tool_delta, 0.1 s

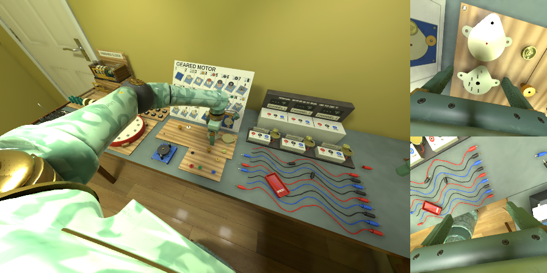R 526 297 127, 0 100 0, 87 0 -49, 110. L 51 514 469, 0 100 0, -32 0 -95, 99. Base. Camera 529, 0 74 67, 100 0 0

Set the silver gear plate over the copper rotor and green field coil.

R500500500 L500500503500500500500 B500500500
